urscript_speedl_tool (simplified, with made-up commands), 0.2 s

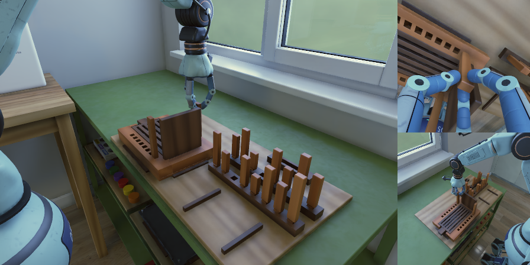R -12 294 718, 0 100 -3, 58 -2 -81, 13, tips 0 -14 146, 13 7 146, -13 7 146. Base. Camera 466, -1 47 88, 100 2 0

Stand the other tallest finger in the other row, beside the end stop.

speedl(in_tool([-0.005, 0.007, 0.004, 0.05, 0.00, 0.00]), a=5)
rq_move(255)
set_thumb([0.000, 0.000, 0.000])
set_index([0.000, 0.000, 0.000])
set_middle([0.000, 0.000, 0.000])
set_base([0.000, 0.000, 0.00])
